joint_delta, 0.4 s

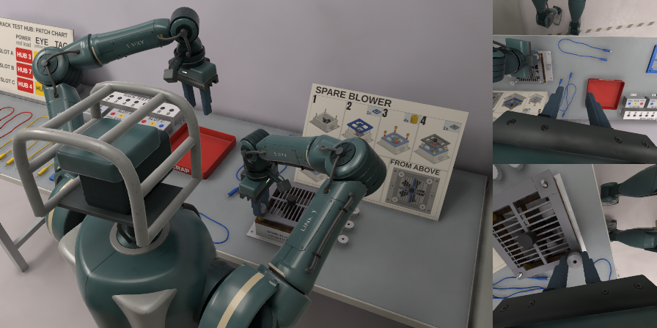R joints 119 6 -116 99 -63 65 165, 389 29 109, 0 1 -100, -100 -10 0, 26. L joints 147 41 -117 96 -48 100 -132, 397 209 354, 1 -1 -100, 0 100 -1, 42. Torso joints 366. Base. Camera -224 -486 968, 56 50 -66, 62 -78 -7

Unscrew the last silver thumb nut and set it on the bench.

R474512528499473527297492 B500500500
